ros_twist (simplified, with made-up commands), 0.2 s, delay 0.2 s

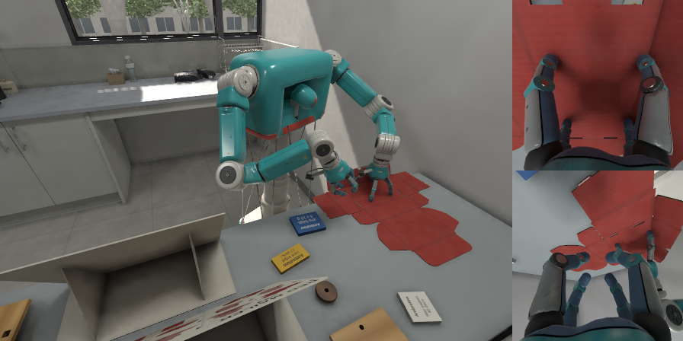R 441 -137 133, 35 46 -81, 1 87 50, 35, tips 0 -25 124, 24 0 123, 0 24 123, -24 0 124. L 457 87 13, 1 0 -100, -92 -40 -1, 126, tips 0 73 123, 74 0 123, 0 -73 123, -73 0 123. Base. Camera 687 -786 630, -61 56 -57, 68 74 0

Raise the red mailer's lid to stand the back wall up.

right_twist: {linear: {x: 0.096, y: -0.027, z: -0.040}, angular: {x: 0.56, y: 0.31, z: -0.25}}
right_gripper: {position: 0.038}
right_thumb: {thumb_x: 0.000, thumb_y: -0.006, thumb_z: 0.000}
right_index: {index_x: 0.000, index_y: 0.000, index_z: 0.000}
right_middle: {middle_x: 0.000, middle_y: 0.007, middle_z: 0.000}
right_ring: {ring_x: -0.006, ring_y: 0.000, ring_z: 0.000}
left_twist: {linear: {x: -0.003, y: -0.001, z: 0.001}, angular: {x: -0.10, y: -0.24, z: 0.00}}
left_gripper: {position: 0.126}
left_thumb: {thumb_x: 0.000, thumb_y: 0.000, thumb_z: 0.000}
left_index: {index_x: 0.000, index_y: 0.000, index_z: 0.000}
left_middle: {middle_x: 0.000, middle_y: 0.000, middle_z: 0.000}
left_ring: {ring_x: 0.000, ring_y: 0.000, ring_z: 0.000}
cmd_vel: {linear: {x: 0.000, y: 0.000}, angular: {z: 0.00}}
